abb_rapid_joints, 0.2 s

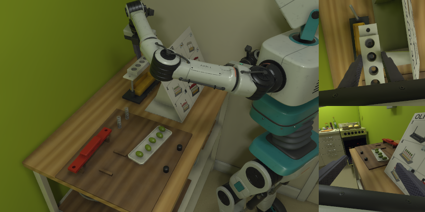R joints 6 1 -29 122 74 -79 143, 275 145 156, -16 97 -16, 97 13 -21, 128. L joints 111 58 -98 74 -71 91 -43, 541 369 225, 13 -24 -96, -87 -49 0, 48. Torso joints 378. Base. Camera -406 949 885, 63 -44 -64, -56 -83 2
T_ROB_R: MoveAbsJ [6.1,0.9,-28.8,121.7,73.9,-78.5,142.6], vmax, fine, tool0;
T_ROB_R: g_MoveTo 128.0;
T_ROB_L: MoveAbsJ [111.4,57.7,-98.4,73.8,-70.6,91.2,-43.2], vmax, fine, tool0;
T_ROB_L: g_MoveTo 47.8;
Set_torso [378.0];
Set_base [0.0,0.0,0.0];

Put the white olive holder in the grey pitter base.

T_ROB_R: MoveAbsJ [6.0,0.9,-28.9,121.7,73.9,-78.5,142.6], vmax, fine, tool0;
T_ROB_L: MoveAbsJ [110.4,52.4,-100.4,72.2,-69.3,87.1,-42.2], vmax, fine, tool0;
T_ROB_L: g_MoveTo 39.3;
Set_base [0.1,0.0,0.0];
